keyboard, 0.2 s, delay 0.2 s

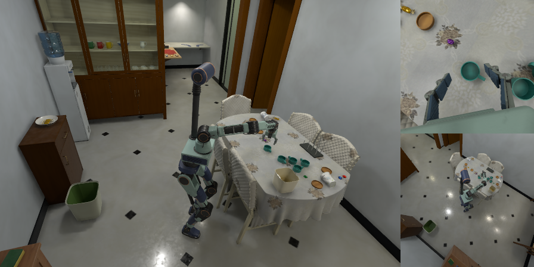R 734 1151 1670, 19 91 38, 88 1 -47, 96. Base. Camera 2031, 3 55 83, 100 -6 0

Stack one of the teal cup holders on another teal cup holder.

> d1 f7 w1
